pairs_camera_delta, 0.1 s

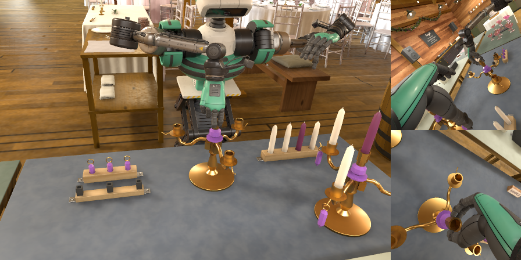R 71 -38 1045, -1 60 80, -5 80 -60, 28, tips 14 24 124, 24 67 125, 6 68 125, -10 43 56, -22 42 51. L 418 -253 1152, -40 91 12, 61 17 77, 96, tips 15 12 123, 21 -106 124, 4 -106 125, -13 -107 122, -28 -104 102. Base. Camera 716, 4 -87 -49

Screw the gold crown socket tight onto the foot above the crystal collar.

R: position x=-2 y=+3 z=+2 rotation rx=-1.0 ry=+25.9 rz=+15.3 grip=-15 thumb thumb_x=+4 thumb_y=+20 thumb_z=-5 index index_x=-1 index_y=-6 index_z=-2 middle middle_x=+0 middle_y=-6 middle_z=-2 ring ring_x=+0 ring_y=+0 ring_z=+0 little little_x=+0 little_y=+0 little_z=+0 | L: position x=+0 y=+1 z=+0 rotation rx=+0.1 ry=+0.0 rz=+0.0 | base forward=+0 left=+0 turn_left=+0.0
